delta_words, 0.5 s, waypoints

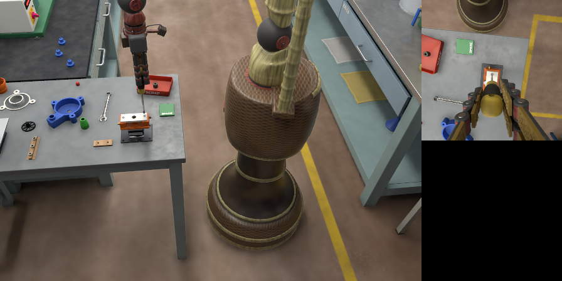R -216 845 1059, -1 100 0, 25 0 -97, 31. Base. Camera 1974, 1 74 67, 100 -2 0

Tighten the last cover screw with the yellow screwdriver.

R left 6 away 5 tipaway 1 ccw 71 close 31 B500500500
